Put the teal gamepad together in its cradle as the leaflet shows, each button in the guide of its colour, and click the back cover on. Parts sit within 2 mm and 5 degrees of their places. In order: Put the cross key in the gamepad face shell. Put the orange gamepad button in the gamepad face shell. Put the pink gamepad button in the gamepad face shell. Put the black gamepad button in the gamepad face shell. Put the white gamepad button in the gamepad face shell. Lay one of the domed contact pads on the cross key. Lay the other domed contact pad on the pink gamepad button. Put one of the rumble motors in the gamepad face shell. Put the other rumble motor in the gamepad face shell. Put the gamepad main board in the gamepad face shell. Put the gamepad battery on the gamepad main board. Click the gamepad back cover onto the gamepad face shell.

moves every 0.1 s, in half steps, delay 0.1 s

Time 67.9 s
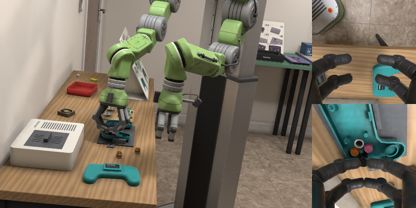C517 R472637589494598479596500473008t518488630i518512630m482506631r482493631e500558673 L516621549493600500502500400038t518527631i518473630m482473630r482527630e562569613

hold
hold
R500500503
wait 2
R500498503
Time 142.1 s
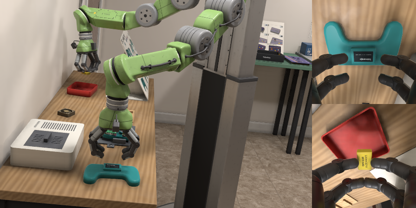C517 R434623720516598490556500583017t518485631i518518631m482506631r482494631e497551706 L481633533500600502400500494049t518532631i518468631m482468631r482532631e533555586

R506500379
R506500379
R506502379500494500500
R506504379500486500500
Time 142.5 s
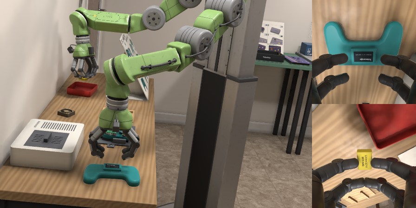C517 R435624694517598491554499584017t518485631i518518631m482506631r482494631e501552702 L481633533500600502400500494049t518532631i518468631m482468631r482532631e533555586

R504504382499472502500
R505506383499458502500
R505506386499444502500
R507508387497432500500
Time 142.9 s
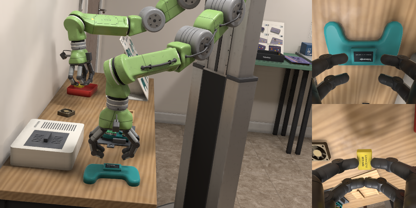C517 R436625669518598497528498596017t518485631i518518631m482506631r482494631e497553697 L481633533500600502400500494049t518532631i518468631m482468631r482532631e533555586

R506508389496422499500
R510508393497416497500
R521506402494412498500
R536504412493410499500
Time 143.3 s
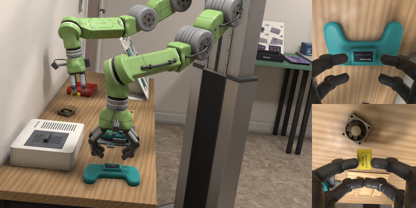C517 R438627647519598507468500595017t518485631i518518631m482506631r482494631e488551687 L480634533500600502400500494049t518532631i518468631m482468631r482532631e533555586

R552504426494408500500
R565502437494408500500
R575502443496410502500
R581502443499414502500e530492481
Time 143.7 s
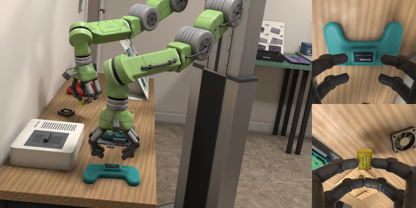C517 R450628633511598515416501554017t518485631i518518631m482506631r482494631e493550681 L481633533500600502400500494049t518532631i518468631m482468631r482532631e533555586

R583502440500420500500e525490474
R585504438501430498500e522492469
R576508442503450500500e519498466
R565508445500470500500e513498464
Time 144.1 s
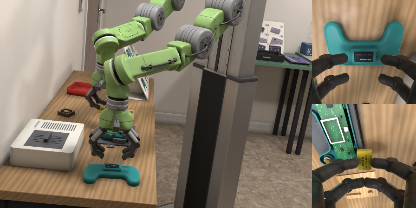C517 R467629619501598520400500506017t518485631i518518631m482506631r482494631e498549675 L481634533500600502400500494049t518532631i518468631m482468631r482532631e533554586

R548516457498488499500
R530524471498498499500
R517524483
R509516492
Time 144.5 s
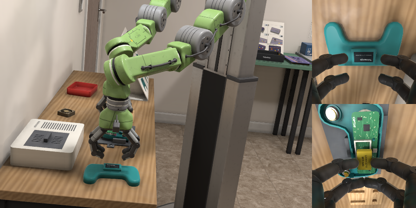C517 R475633612500598521400500500017t518485631i518518631m482506631r482494631e499549669 L481634533500600502400500494049t518532631i518468631m482468631r482532631e533554586

R504506498i500495498m500495497r500505497
Ri500496498
hold
Rm500496498
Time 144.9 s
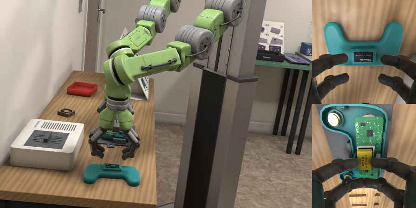C517 R475634611501598520400500501017t518485631i518518631m482506631r482494631e499550669 L481633533500600502400500494049t518532631i518468631m482468631r482532631e533554586

hold
hold
R499500504
R498498506
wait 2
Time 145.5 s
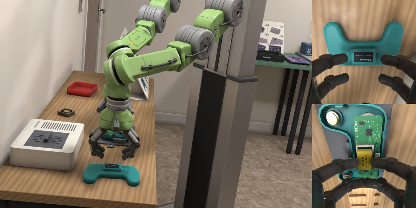C517 R475634612501598520400500501017t518485631i518518631m482506631r482494631e499550669 L481633533500600502400500494049t518532631i518468631m482468631r482532631e533554586

hold
R499502502497500500500
R499504502496498499500
R500504503
R502504501497500500500
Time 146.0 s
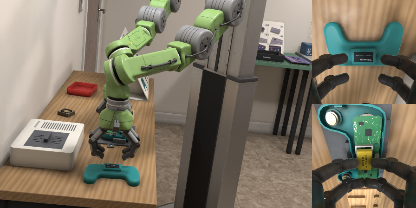C517 R475635612501598518400501500017t518485631i518518631m482506631r482494631e499550670 L481634533500600502400500494049t518532631i518468631m482468631r482532631e533554586

R502504501
R500504503
R500502503
R500504503
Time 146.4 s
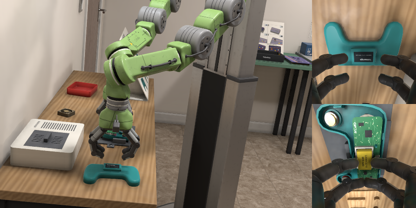C517 R475636612501598517400501500017t518485631i518518631m482506631r482494631e499551670 L481633533500600502400500494049t518532631i518468631m482468631r482532631e533554586

hold
hold
hold
hold
R502500501t500502499i500497499m500497498r500503498
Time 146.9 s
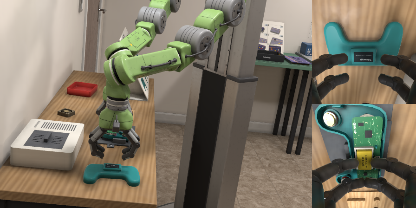C517 R475636612501598517400501500017t518485631i518518631m482506631r482494631e499551670 L481633533500600502400500494049t518532631i518468631m482468631r482532631e533554586

Rt500501500i500499500m500499500r500501500
Rt500499500i500501500m500501500r500499500
Rt500498500i500502500m500501500r500499500
Rt500497500i500503500m500502500r500498500
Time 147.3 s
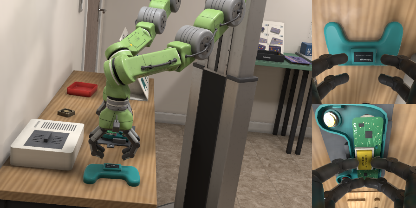C517 R475637611501598517400501500017t518485631i518518631m482507631r482493632e499551670 L481634533500600502400500494049t518532631i518468631m482468631r482532631e533554586

Rt500494499i500507499m500511499r500489499
Rt500497499i500504500r500488499
Ri500501500r500491499
Rt500501500i500498500
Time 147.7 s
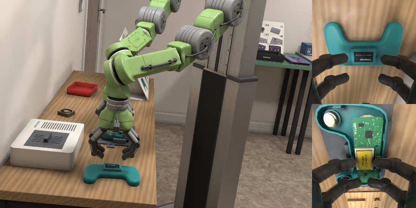C517 R475637611501598517400501500028t518480631i518523630m482516630r482484631e499551670 L481633533500600502400500494049t518532631i518468631m482468631r482532631e533554586

Ri500496500
Ri500496500
hold
hold
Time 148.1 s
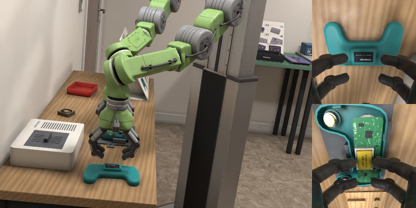C517 R475637611501598517400501500023t518481631i518520631m482518631r482481630e499551670 L481634533500600502400500494049t518532631i518468631m482468631r482532631e533554586

R499492504500502500500 L502500504
R498480509500506500500 L502502507499498502500
R494462516498516499500 L502502510497496500500
R489450528498530499500t500497500i500503500m500503500r500497500 L501504511
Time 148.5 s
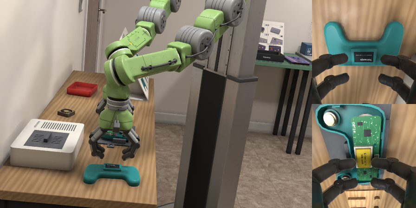C517 R474634612501599517400501504022t518481631i518519630m482518631r482481630e499550673 L481634533500600502400500493049t518532631i518468631m482468631r482532631e534555587

R481450541499546502500t500492500i500509500m500509500r500491500 L501506508500498500500
R474458552499558502500t500487501i500514501m500514501r500486501 L500510506
R469472561499572502500t500487505i500514505m500515505r500486505 L500512503
R465486565499582502500t500491505m500510505r500490505 L502514504
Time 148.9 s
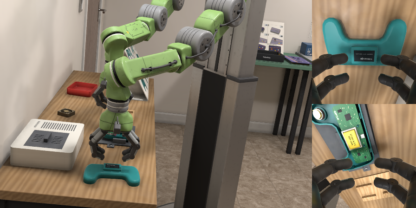C517 R470624621506599513408501539042t518471631i518529631m482528631r482471631e500549683 L481636534500600502400500492049t518532631i518468631m482468631r482532631e534555587

R463496565499586502500 L503514503
R461500567499588502500 L502512501
R460500566499588504500 L502512501
R460500563500586506500 L500514503
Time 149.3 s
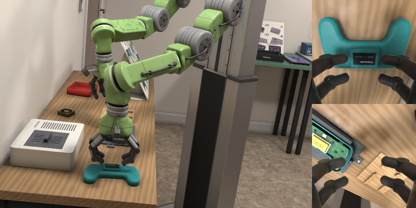C517 R462623634512599505450502586055t518464636i518535635m482536636r482464636e502552693 L481639535500600502400500492049t518532631i518468631m482468631r482532631e533555587

R458502561502586504500 L502510501
R456502560502586504500 L502504501
R453500558503582505500 L502502501
R456500554503576505500 L502502501
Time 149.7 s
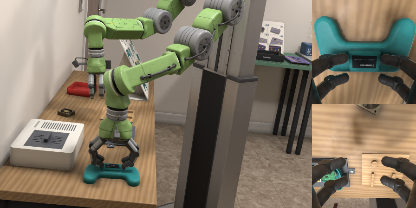C517 R452623647510599498511501599055t518464636i518535636m482536636r482464636e505555698 L481642535500600502400500492049t518532631i518468631m482468631r482532631e533555586

R462500544502564504500 L502502501
R472500536503550503500
R479498524503534503500
R487498515502520501500
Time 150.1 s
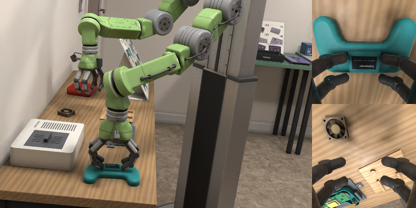C517 R444623656507600496552500585055t518464636i518535636m482536636r482464636e505556700 L481642535500600502400500492049t518532631i518468631m482468631r482532631e533555586

hold
R500500503
hold
hold
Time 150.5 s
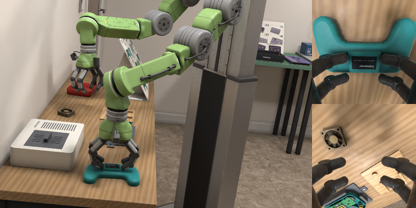C517 R443623657506600496557500582055t518464636i518535636m482536636r482464636e505556699 L481642535500600502400500492049t518532631i518468631m482468631r482532631e533555586

hold
hold
R503498500
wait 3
R502500501 Lt500495499i500505499m500505499r500495499
hold
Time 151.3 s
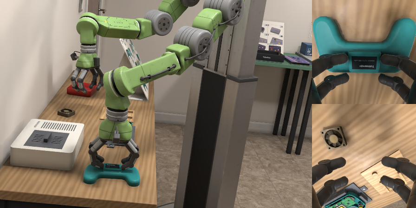C517 R443623656506600496557500582055t518464636i518535636m482536636r482464636e505556699 L481642535500600502400500492047t518532631i518468631m482468631r482532631e533555586

Lt500501500i500499499
Li500499500m500505500r500495500
Lt500496499i500502499m500502499r500498499
Lt500493498i500506499m500504498r500496498
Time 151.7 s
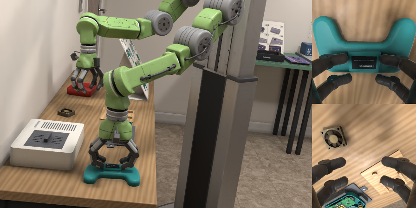C517 R443623656506600496557500582055t518464636i518535636m482536636r482464636e505556699 L481642535500600502400500492047t518531631i518468631m482474630r482526630e533555586

hold
Li500507498m500503499r500497499
Lt500495499
hold
Li500506498
L502496504500498500500
